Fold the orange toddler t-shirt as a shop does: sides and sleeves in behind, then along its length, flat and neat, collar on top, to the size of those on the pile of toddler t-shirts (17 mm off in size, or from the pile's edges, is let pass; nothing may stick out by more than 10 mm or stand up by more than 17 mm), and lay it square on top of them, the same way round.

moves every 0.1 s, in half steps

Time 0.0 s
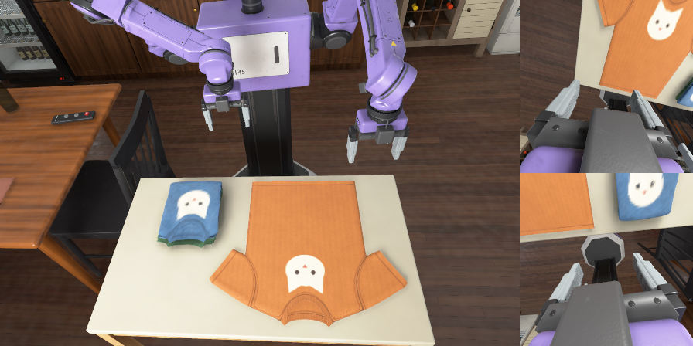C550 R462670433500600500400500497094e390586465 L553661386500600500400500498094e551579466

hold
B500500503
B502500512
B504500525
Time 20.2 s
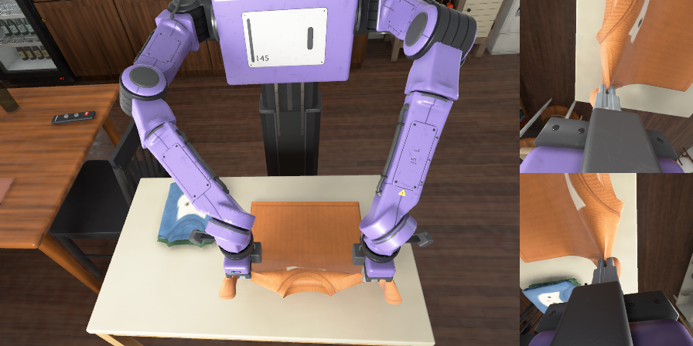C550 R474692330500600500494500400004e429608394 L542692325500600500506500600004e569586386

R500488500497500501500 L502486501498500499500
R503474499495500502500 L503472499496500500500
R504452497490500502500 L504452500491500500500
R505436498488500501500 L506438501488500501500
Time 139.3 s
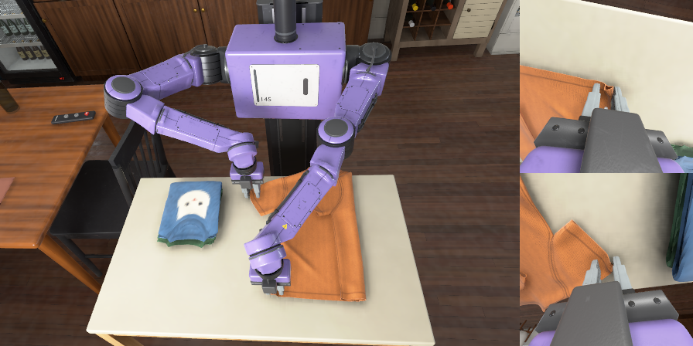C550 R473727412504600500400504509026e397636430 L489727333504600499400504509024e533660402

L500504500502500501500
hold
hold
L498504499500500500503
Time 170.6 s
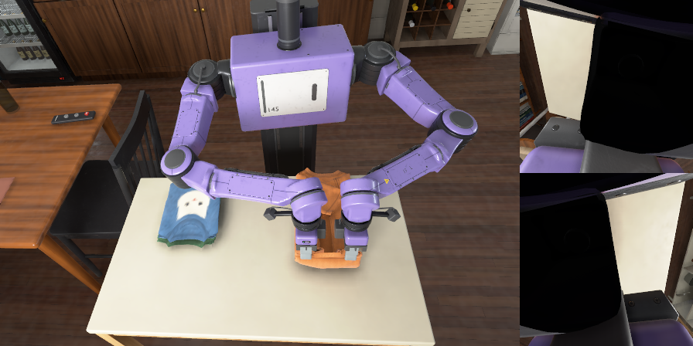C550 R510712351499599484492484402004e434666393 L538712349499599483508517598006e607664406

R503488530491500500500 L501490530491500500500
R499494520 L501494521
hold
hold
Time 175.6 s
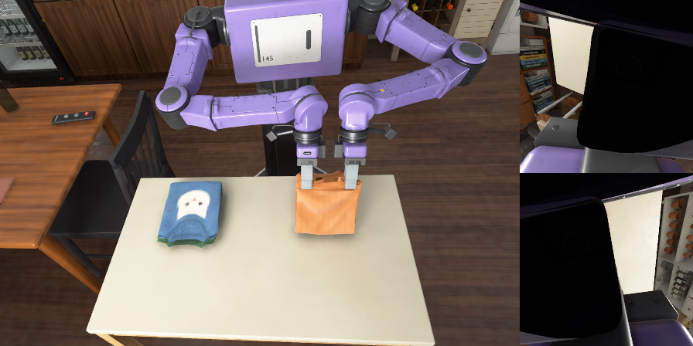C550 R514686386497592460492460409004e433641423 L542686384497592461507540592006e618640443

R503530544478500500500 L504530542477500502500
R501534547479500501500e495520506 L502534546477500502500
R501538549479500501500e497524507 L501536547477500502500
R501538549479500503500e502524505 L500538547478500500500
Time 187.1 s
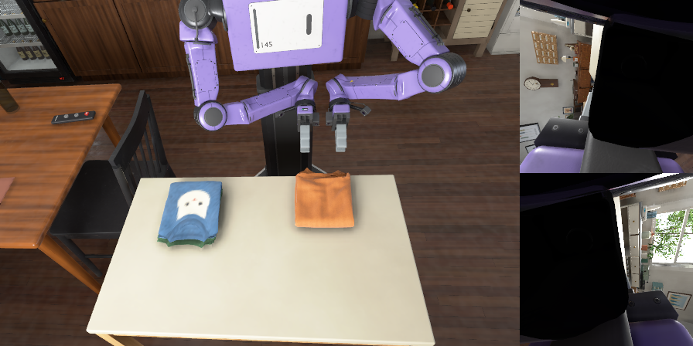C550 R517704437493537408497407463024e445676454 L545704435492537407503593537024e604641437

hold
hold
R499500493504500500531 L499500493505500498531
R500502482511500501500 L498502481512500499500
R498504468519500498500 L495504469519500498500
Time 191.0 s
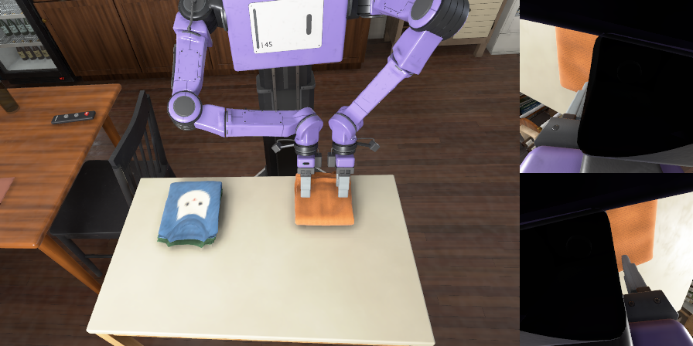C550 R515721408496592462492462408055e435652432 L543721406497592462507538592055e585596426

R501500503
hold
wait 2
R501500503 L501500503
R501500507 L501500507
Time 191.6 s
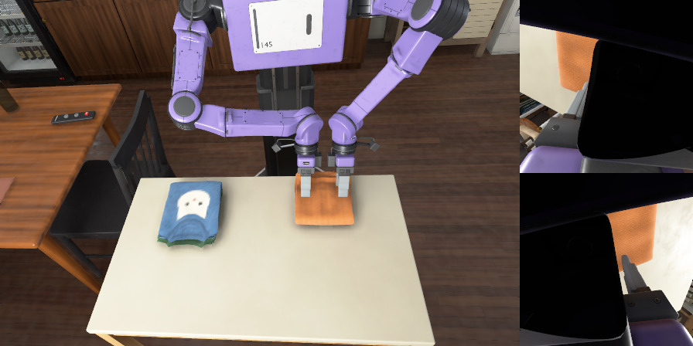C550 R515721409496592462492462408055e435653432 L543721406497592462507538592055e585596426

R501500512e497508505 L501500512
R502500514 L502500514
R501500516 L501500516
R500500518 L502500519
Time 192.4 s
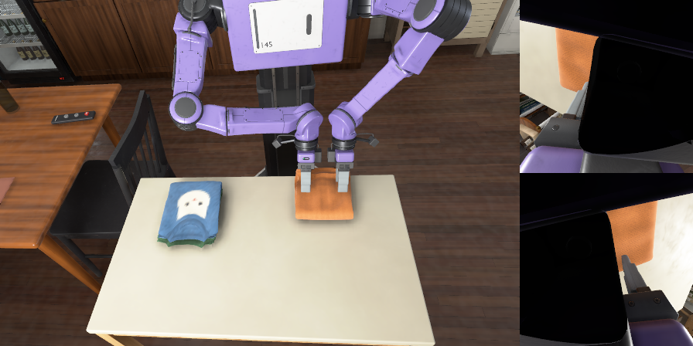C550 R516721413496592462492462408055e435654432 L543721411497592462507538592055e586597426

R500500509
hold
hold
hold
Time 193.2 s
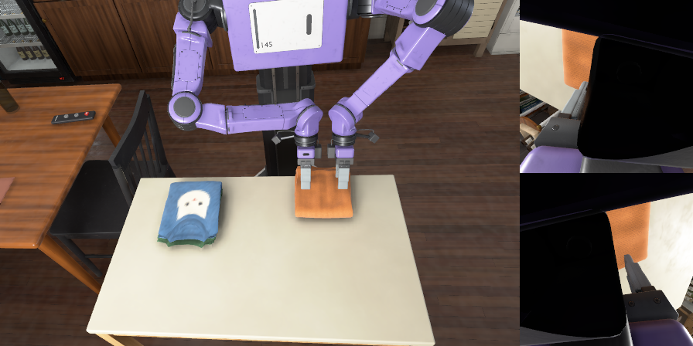C550 R516717414497592461492461408064e435653432 L543717412497592461507539592064e587595427

R501460512487500500500 L501460512486500502500
R501470521479500501500 L503472521479500501500
R502480537472500502500 L503482535470500501500
R503486548464500505500e524522510 L505486549463500502500
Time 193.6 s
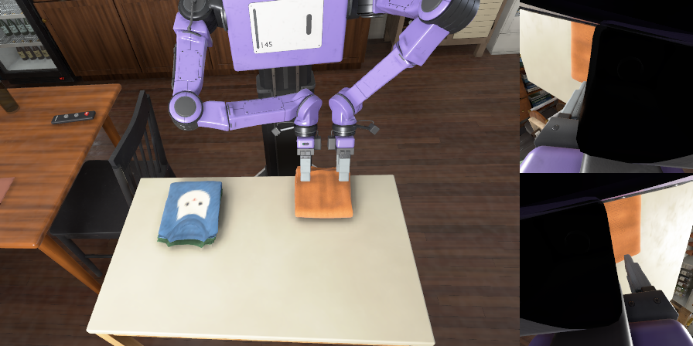C550 R516712418496587452493451413064e435653432 L544713416497587452507548587064e590594428

R503488562458500504500e532536520 L506486561458500504500
R504488569454500504500e539548530 L507486568454500504500
R503488571452500503500e540558542 L506486570451500505500
R504490569452500503500 L504488569451500505500
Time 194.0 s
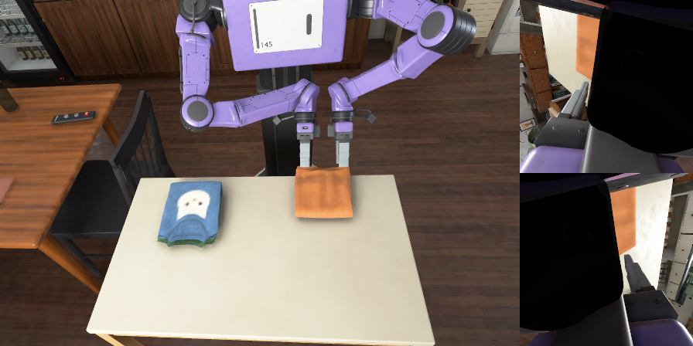C550 R516711428494574432494432427064e440659435 L545711425495574433506568574064e592606426

R504494564454500504500 L503492566453502506500
R505500563454500504500 L503498562454502504500
R505508558455500505500 L502508559454502504500
R505518558456500503500 L503520557456500503500
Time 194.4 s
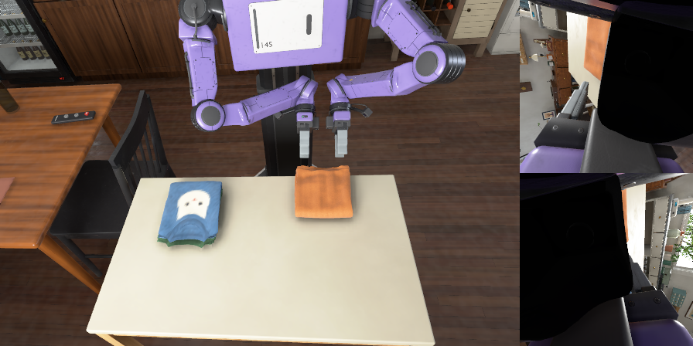C550 R517711437493555417495417445064e445669445 L546710434493555417504583555064e595629428

R504528555456500503500 L505530554456500503500
R504536551458498504500 L506536552456500503500
R503540544458498504500 L507540546456500503500
R502542537461498503500 L505544540459500502500
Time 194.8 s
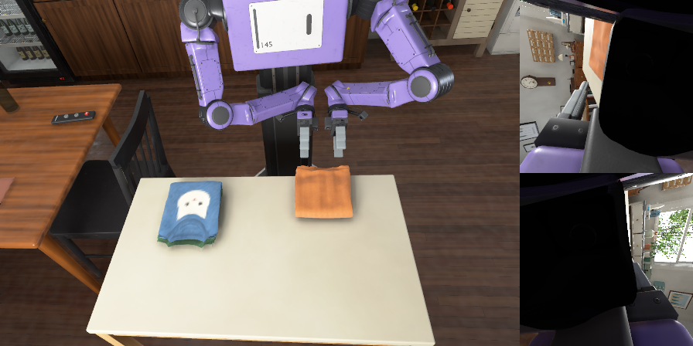C550 R518716444492535407497406465064e449677457 L546716442493535407502594535064e600651440

R501546530463498502500 L505548531463502502500
R500546522466498501500 L504550524466502501500
R501544516472500502500 L503546517472502502500
R499538511479500503500 L501538512479500501500
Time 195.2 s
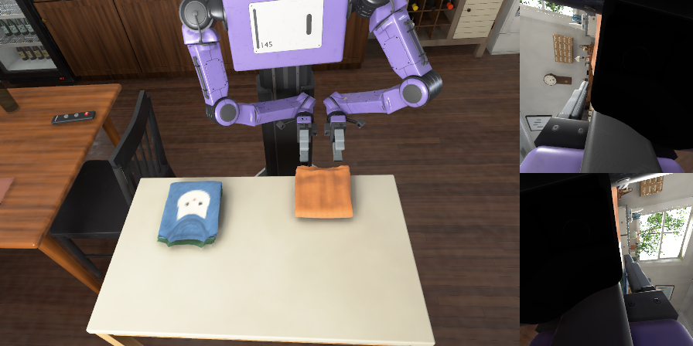C550 R518723448492518402498402482064e453681465 L547723445492518402501598518064e601663451

R501526507486500502500 L501526507487500500500
hold
R500506500 L499506502
hold
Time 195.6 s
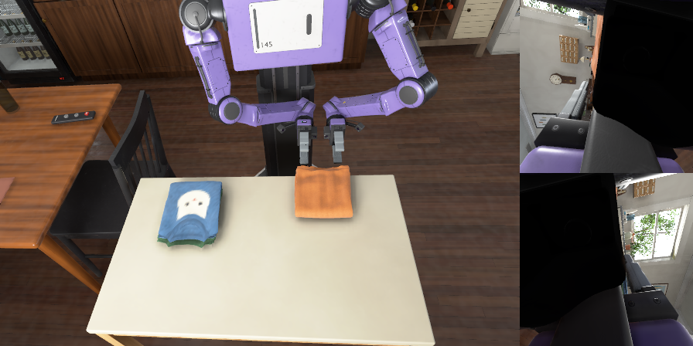C550 R518725448492513401499401487064e455682468 L547725446492513401501599513064e600667455

hold
hold
R500502496500498500510 L498502495500500500510
R499506488 L496506489
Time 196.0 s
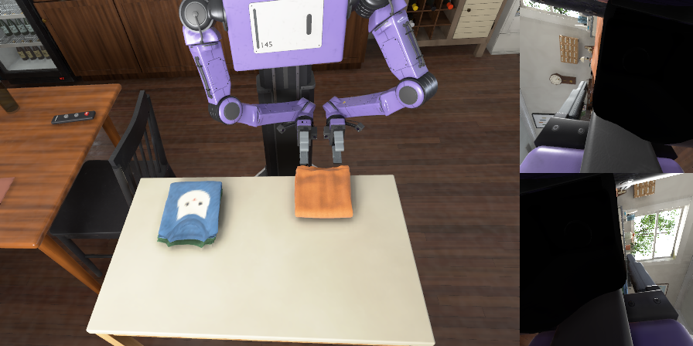C550 R518725448492513401499401487074e455682467 L547726446492513401501599513074e599667455

R498510481 L495510482500498500500
R500512473500498500500 L493512477
R498510468 L493510472
R498506463 L493506468500498500500
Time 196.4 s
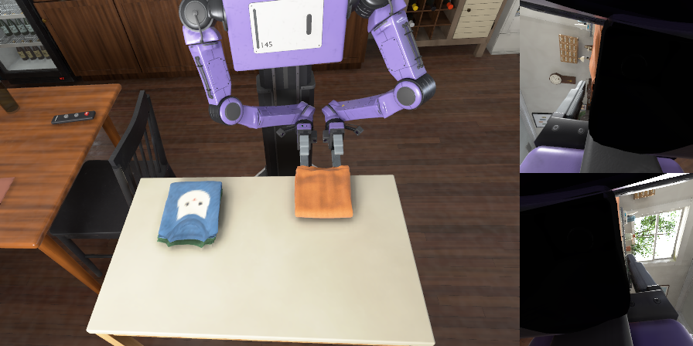C550 R518727444493513401499401487074e456681464 L546727442493513401501599513074e598667453

R497502461 L495502464
R498502459 L494500462
R498500459 L495500460
R496500458 L496500458
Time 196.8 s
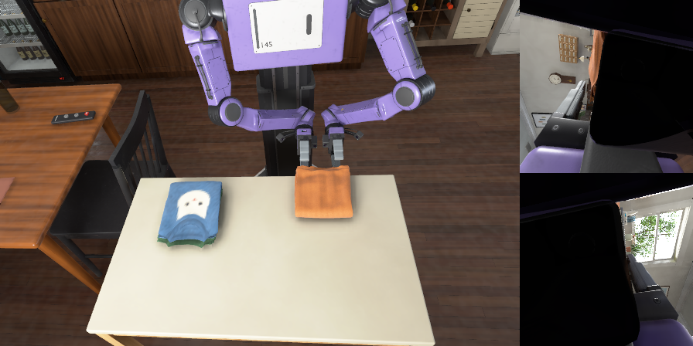C550 R517727438493513401499401487074e456678460 L545727436494513401501599513074e596665450

R497500461 L498500459
R497500461 L497500461
R498500468 L499500466
R498500472 L499500470
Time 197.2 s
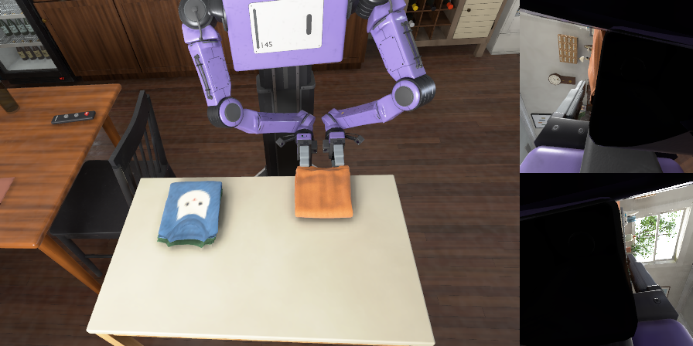C550 R517727432493513401499401487074e457676455 L545727431494513401501599513074e594662446

hold
hold
hold
hold
R500496500 L500498500
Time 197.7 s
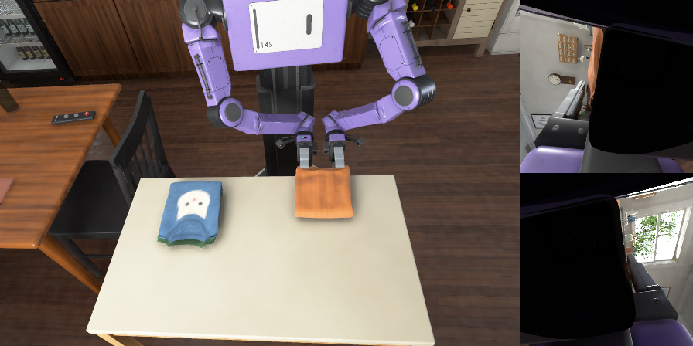C550 R517727431493513401499401487074e457675454 L545727429494513401501599513074e593661444

R500494500 L500494500
R498490499 L500490500
R500488500 L500488500
R499486502 L499486502
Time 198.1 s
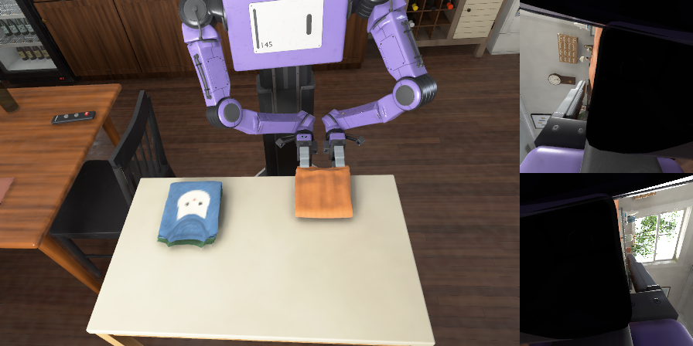C550 R517726431493513401499401487074e456675454 L545726429494514401501599513074e593660444

R501486503 L501484503
R499484506 L500484504
R501484507 L501482507
R500484509 L500484509
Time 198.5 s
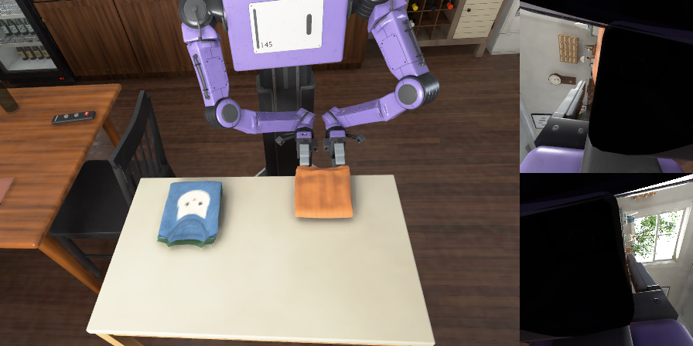C550 R517724431493513401499401487074e455675453 L545724430494514401501599514074e595659444

R500484509 L500484509
R501486507 L501488507
R501490503 L500488504
R499492497 L499492497
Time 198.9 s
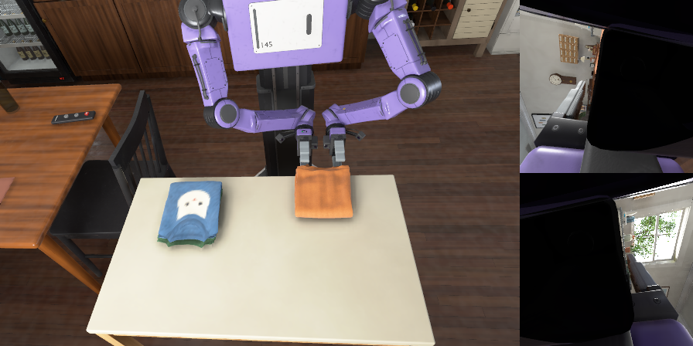C550 R517722432493513401499401487074e454675454 L545722431494514401501599513074e596659444

R499494493 L500492491
R498494490 L499496488
R499496488 L499496488
L499498493
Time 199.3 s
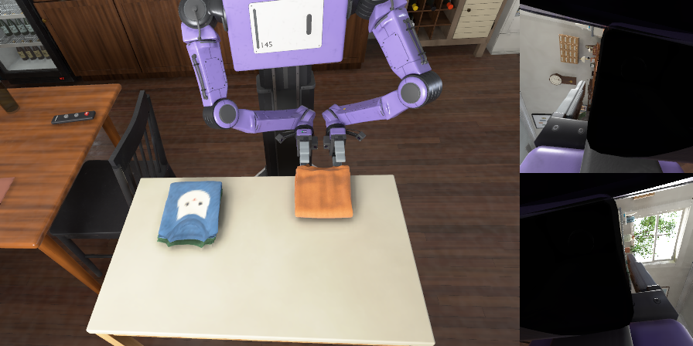C550 R517721431493513401499401487074e453675453 L545721429494513401501599513074e596658443

hold
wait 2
L501500503
L500500504
L500500509
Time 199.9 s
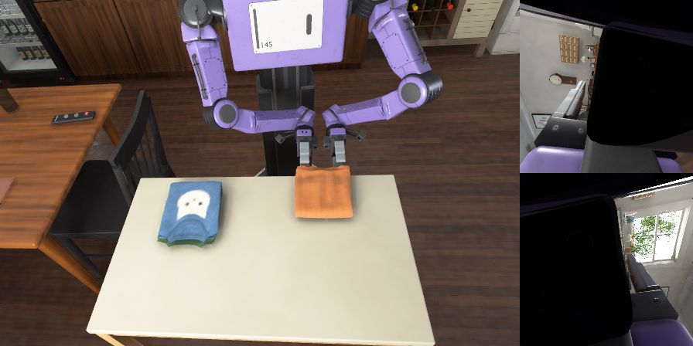C550 R517721431493513401499401487074e454674452 L545721429494513401501599513074e596658443

L501498512
L500496513
L500496513
L501494512
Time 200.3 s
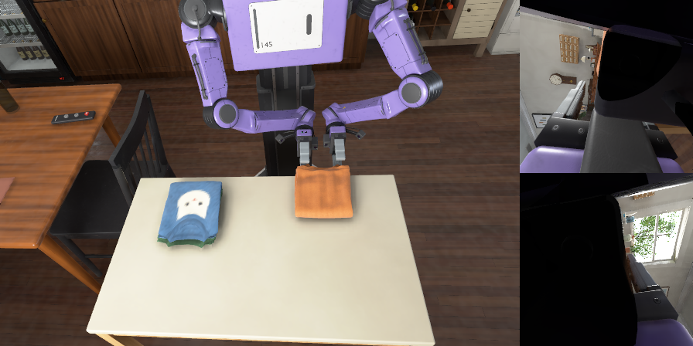C550 R517721431493513401499401487074e454674452 L545720431494513401501599513074e597658444

L501494512
L500490509
L501490507
L500490504
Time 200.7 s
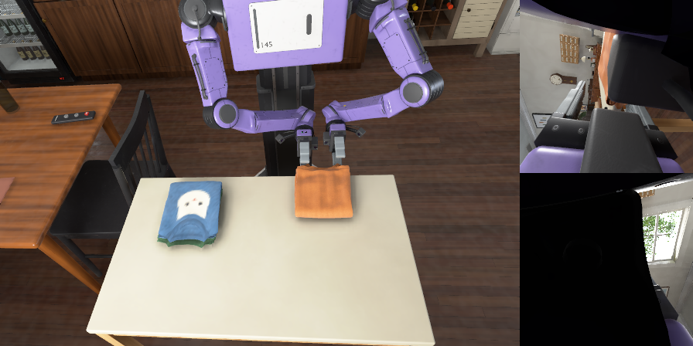C550 R517721431493513401499401487074e454674452 L545719432494513401501599513074e598659445

L501490503
hold
hold
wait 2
R500498500 L500498500497500501500
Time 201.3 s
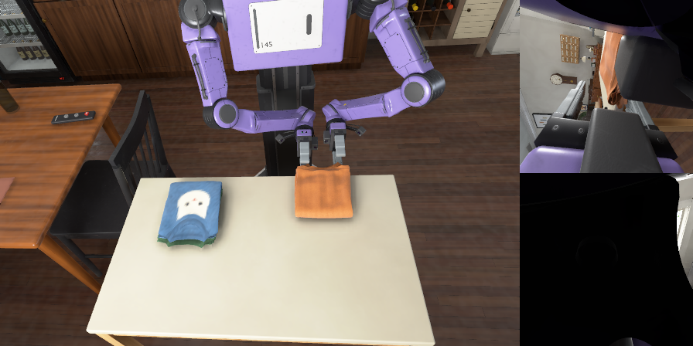C550 R517721431493513401499401487074e454674452 L545718433494513401501599513074e599658445

R500494500 L500496500493500501500
R499492502 L500492500490500502500
R499488502 L500490500488500501500
R499490502 L499492497491500500500
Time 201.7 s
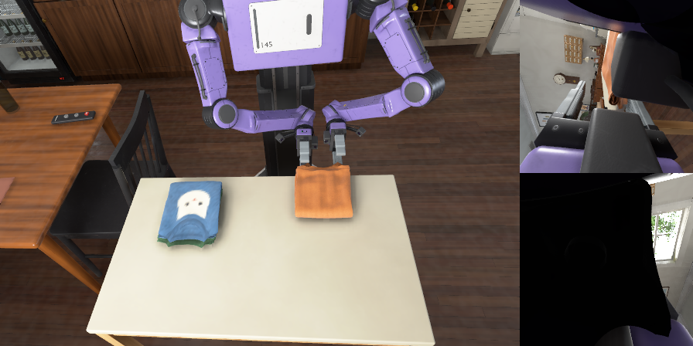C550 R517720431493513401499401487074e453674452 L545717433494509401500600509074e599659446

R500490500
R500492500 L499498493
L499500488
R500496500 L499500484
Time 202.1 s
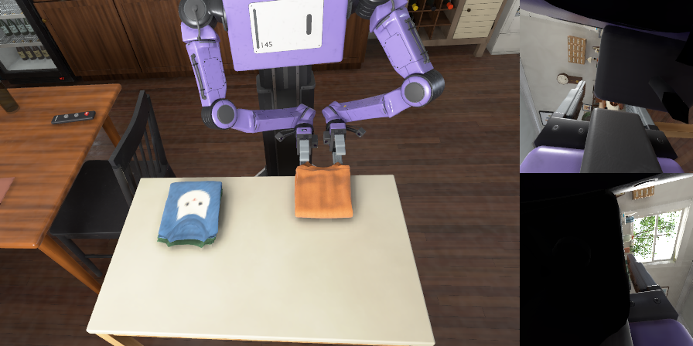C550 R517719431493513401499401487074e452674452 L545717432494507400500600507074e599659447

R500496500498498499500 L499500484
L498500486
L497500488
R500500500497500501500 L498500490
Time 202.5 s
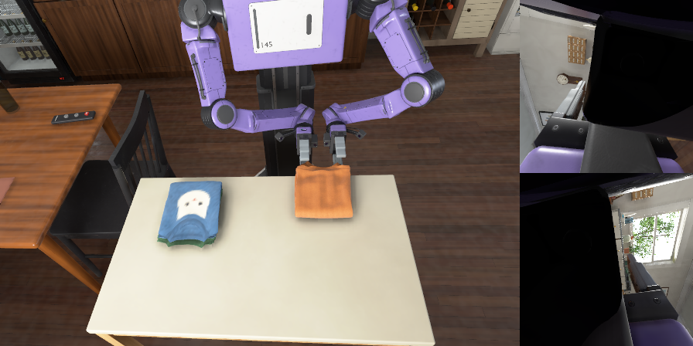C550 R517718431494512401499401488074e452674452 L545717430494507400501600507074e599658445

hold
hold
R500500500500500500500
hold
hold
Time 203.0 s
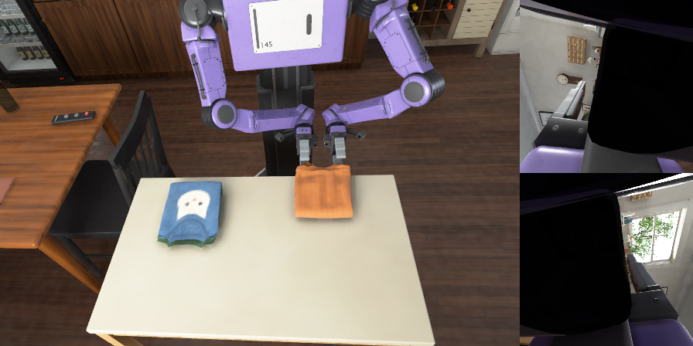C550 R517718431494512401499401488074e452674452 L545717429494507400501600507074e598658445

R500502500500500500460 L500502500500500500460
R500504500500500500460 L500506500502500501460
R500508500500500500460 L500512500503500499460
R500512500500500500462 L500518500504500500466
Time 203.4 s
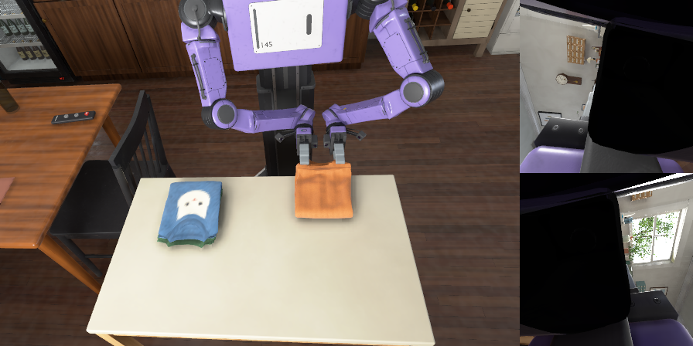C550 R517719431494512401499401488034e453674452 L545718429494508400501600508009e598658445

R500514500 L500520500506500501500
R500516500 L500522500506500501500
R500514500 L500520500507500499500
R500512500 L500516500
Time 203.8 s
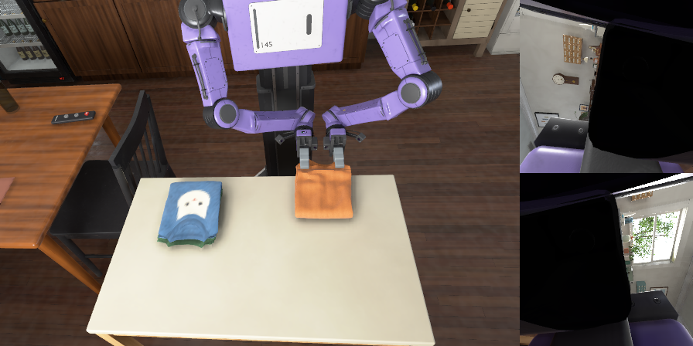C550 R517721431494511401499401489007e454675453 L545721429494511401500599511006e596659444

hold
R500504500
hold
hold
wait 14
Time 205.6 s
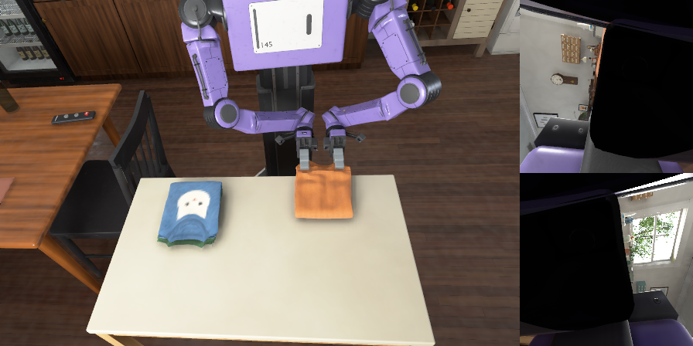C550 R517722431494512401499401488007e454675453 L545722429494512401501599512006e596659444

R499494497503500499500 L500494500504500500500
R499486497507500499500 L501488498506500501500e499482484
R498476495512500499500 L500478496511500501500
R499468493513500500500 L499468493513500500500
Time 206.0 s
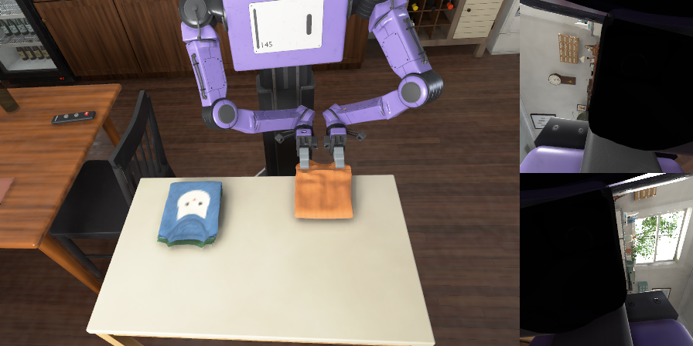C550 R517720430494515401499401485007e453674451 L545720428494515401500599515006e596657442

R498462490516500499500 L498462490516500499500
R500458487516500499500 L499458488519500498500
R498456486519500498500 L498456486519500498500
R499454484519500498500 L499456484519500498500
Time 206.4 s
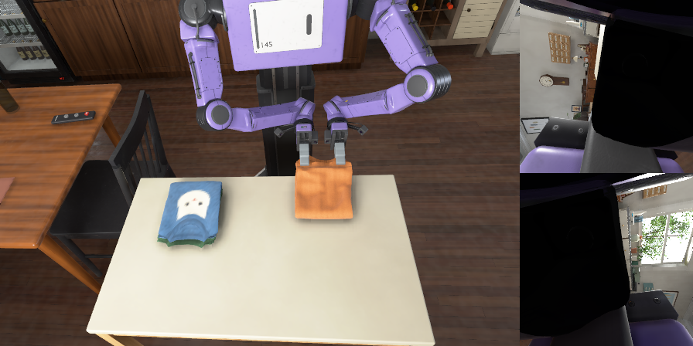C550 R516714428494524403498403476007e450671447 L544713427493524403501597524006e597649437

R499456484519502498500 L499456484519500498500
R500456482518502500500 L498456481519498498500
R500456482518500500500 L498458481518498500500
R499456479516500499500 L499458479518498500500
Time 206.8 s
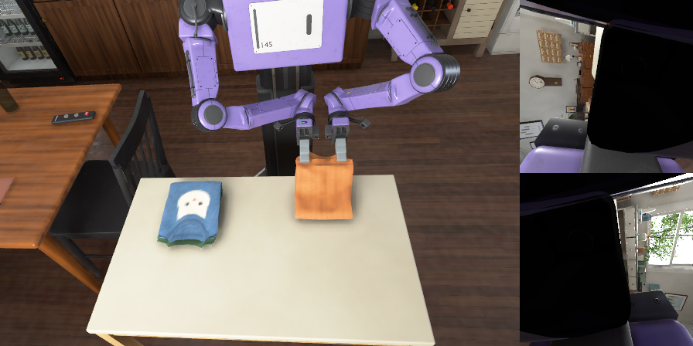C550 R516707426494534406498406466007e446667443 L544707424494534406502594533006e597638432

R498458477516500499500 L497458479516500499500
R497460474516500499500e479476479 L498458477516500499500
R498460472516500499500e479474479 L497460474517500497500
R497460474516500499500e482474478 L498460472516500499500
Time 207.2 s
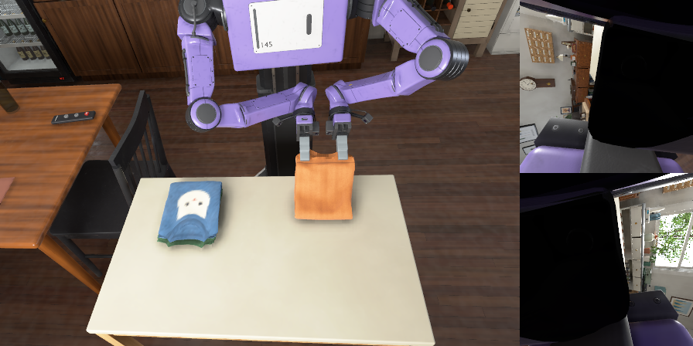C550 R516701422494542409497409458007e443664439 L544701420494542409502591541006e596626428

R498460472516500499500e485472477 L498462472516500499500
R497464474513500500500 L497464474514500498500
R498470477512500499500 L498470477512500499500
R498476481509500500500 L498476481509500500500
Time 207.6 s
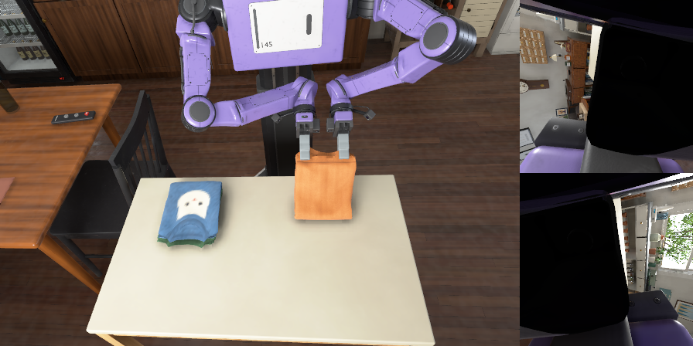C550 R516696418495548412497412452007e441659436 L544696416495548412503588548006e595613427

hold
L499492493504500500500
R501498498
hold
